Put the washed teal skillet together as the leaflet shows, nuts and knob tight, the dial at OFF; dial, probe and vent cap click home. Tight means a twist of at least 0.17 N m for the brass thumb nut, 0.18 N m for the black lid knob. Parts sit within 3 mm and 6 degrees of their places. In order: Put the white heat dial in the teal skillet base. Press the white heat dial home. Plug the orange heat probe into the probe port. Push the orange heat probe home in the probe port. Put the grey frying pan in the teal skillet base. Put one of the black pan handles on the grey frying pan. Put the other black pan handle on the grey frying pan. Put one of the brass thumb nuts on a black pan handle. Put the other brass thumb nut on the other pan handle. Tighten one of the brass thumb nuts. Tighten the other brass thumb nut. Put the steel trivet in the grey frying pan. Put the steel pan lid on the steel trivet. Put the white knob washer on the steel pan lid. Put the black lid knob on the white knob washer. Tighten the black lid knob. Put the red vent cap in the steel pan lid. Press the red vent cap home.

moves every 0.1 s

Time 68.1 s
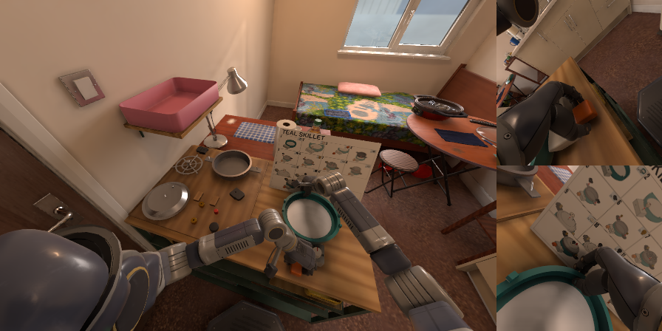C544 R564657363501600500508500600002t516540624i527557626m506558625r490543556l478542551e589613263 L540664292501600504407500537044t516484624i525426626m507426626r490458557l478459551e444631286

L496500488t499500500i499496500r500501505l500501504
L494500482t499498500r500501503l501502504
L493500479m499500500r500499505l501501505
L493499479r500501505
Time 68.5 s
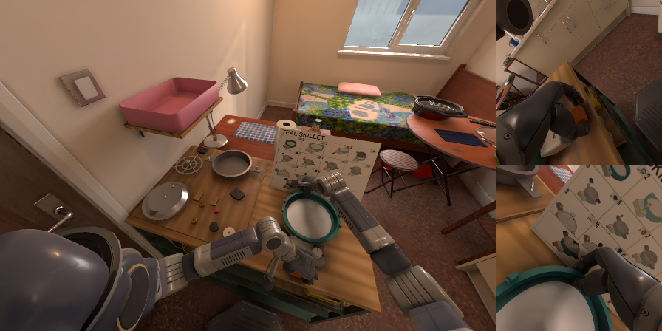C544 R564657363501600499508500600002t516540624i527557626m506558625r490543556l478542551e589614263 L538664285502600504407500537045t515483624i524424625m506423625r490459562l479461557e443634279

L494499481r500501505
L496500487r500500502
L498500494r500500501
hold
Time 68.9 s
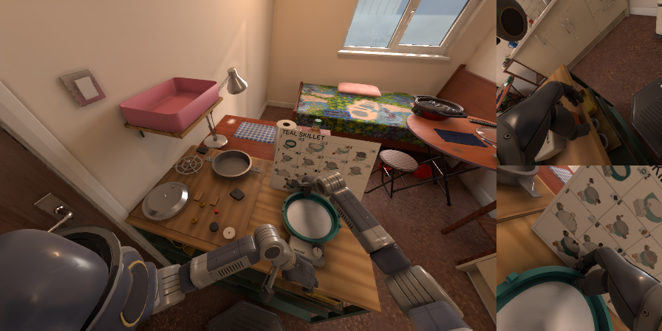C544 R564657363500600499508501600002t516540624i527557626m506558625r490543556l478542551e589614264 L537664281501600504407500537044t515483624i524424625m506423625r490460566l479461559e442635273

hold
Rt506536479i492477489 L499500499501506500500t500496500i500505500m500504500
L499500499502512501500t500495500m500505500
L499500499504516501500i500505500
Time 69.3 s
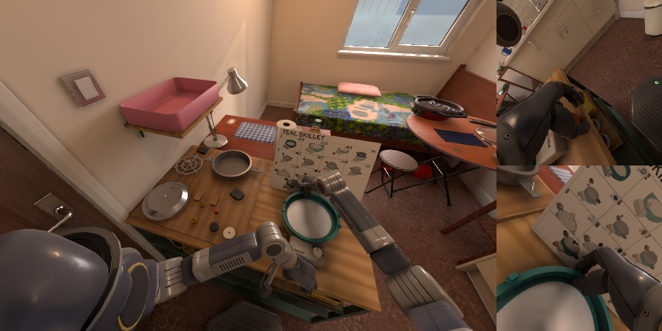C544 R564657363501600499508501600002t516540624i526557626m506557625r490543556l478542551e589614264 L537664281501600506412498548037t515479624i524428626m506427625r490460566l479461559e442634277

L499500498504518501500t500496500i500506500m500505500
L499499498504519501500t500496500i500505500m500505500
L499500498504519501500i500506500m500505500e506488528
L499500498504518500500t500496500i500506500m500505500
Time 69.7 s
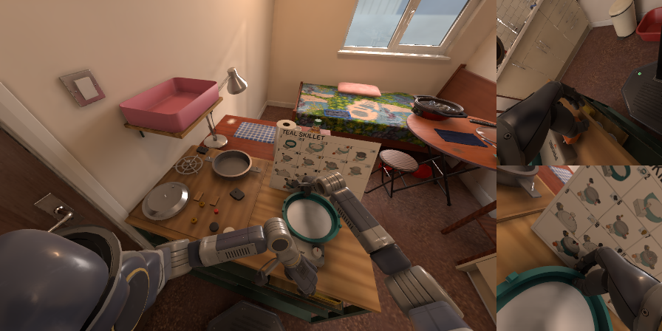C544 R564657363500600499508501600002t516540624i526556626m506557625r490543556l478542551e589614263 L536664280502599512429493570027t515475624i524435626m506433625r490460566l479461559e445630289

L499500498504518500500t500496500i500506500m500505500
L499500498504516500500t500496500i500506500m500505500
Ri493476488m498481489 L499500499503512500500t500496500i500506500m500505500
L499499501502507500500t500496500i500506500m500505500
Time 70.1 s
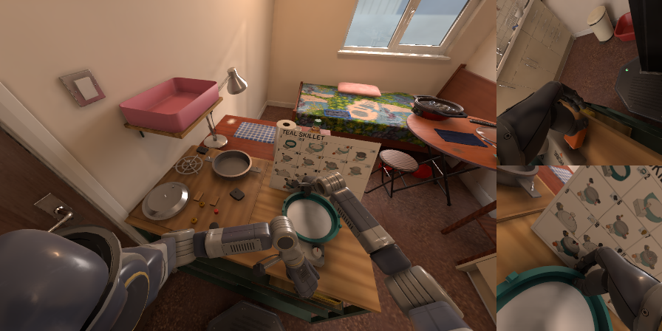C544 R564657363500600499508500600002t516540624i525557626m508557625r490543556l478542551e589614263 L536664280505599516445489583015t516471624i524442626m506439625r490460566l479461559e447627295

L500499503t499496500i500506500m500505500
L501500503t499496500i500506500m500505500
L501500503t498496500i500505499m500505500
Lt498496500m500505500
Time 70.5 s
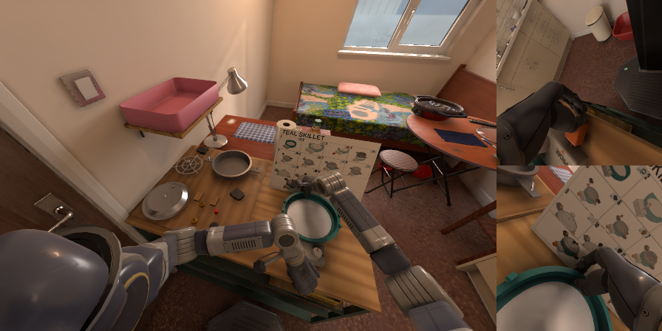C544 R564657363500600499508500600002t516540624i525557626m509557625r490543556l478542551e589613263 L537664282505598517446489584002t517464624i524449625m506445625r490460566l479461559e448626297

Lt498497500m500505500
Lt498497500
Lt499496501
L499500500
